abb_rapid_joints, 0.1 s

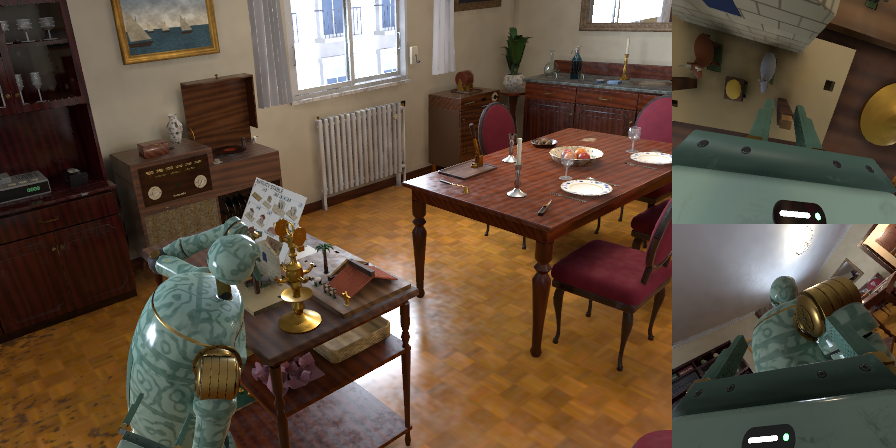R joints 11 5 132 124 -35 129 -9, 47 -318 951, 48 72 51, 84 -20 -51, 110. L joints 115 134 -63 142 -116 116 -2, 292 481 857, 24 11 -96, 45 -89 0, 29. Torso joints 78. Base. Camera 294 -1429 1814, 15 91 -38, 98 -19 -7
T_ROB_R: MoveAbsJ [11.4,5.3,132.2,124.3,-35.4,128.8,-8.6], vmax, fine, tool0;
T_ROB_R: g_MoveTo 110.0;
T_ROB_L: MoveAbsJ [115.2,133.7,-62.5,141.9,-115.8,116.5,-2.3], vmax, fine, tool0;
T_ROB_L: g_MoveTo 29.2;
Set_torso [78.1];
Set_base [0.0,0.0,0.0];

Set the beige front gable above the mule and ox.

T_ROB_L: MoveAbsJ [115.1,133.8,-62.1,141.8,-115.6,116.7,-2.6], vmax, fine, tool0;
Set_base [0.0,0.1,0.0];
